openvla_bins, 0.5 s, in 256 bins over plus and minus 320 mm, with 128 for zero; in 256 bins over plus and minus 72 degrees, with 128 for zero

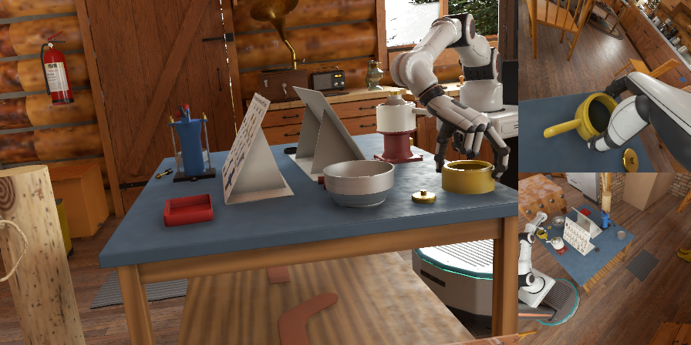R 529 -11 1156, 9 97 24, 75 9 -66, 115, tips 22 0 177, 34 136 178, 8 137 178, -14 58 83, -30 58 75. Base. Camera 1097, -11 -97 -23

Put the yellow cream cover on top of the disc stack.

123 99 135 128 136 130 188 128 128 128 128 128 128 128 128 128 128 129 127 128 128 127 128 128 128
